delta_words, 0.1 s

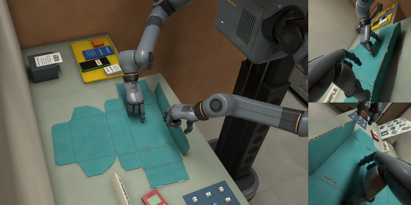R -21 964 921, 0 100 -2, 23 -2 -97, 68, tips 17 -13 121, 28 100 125, 6 43 75, -13 40 67. L 123 872 765, -18 98 1, 92 18 -36, 46, tips 17 -4 122, 27 -89 124, 6 -44 75, -13 -40 67. Base. Camera 979, 4 70 71, 100 -5 0

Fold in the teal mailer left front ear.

R right 1 down 16 away 4 tipaway 1 close 15t503505501i499490502m500499500r500500501 L right 33 down 3 near 25 tipnear 2 cw 9 tipright 3 open 5t500503501i500497501m500500501r500500500 B500500500
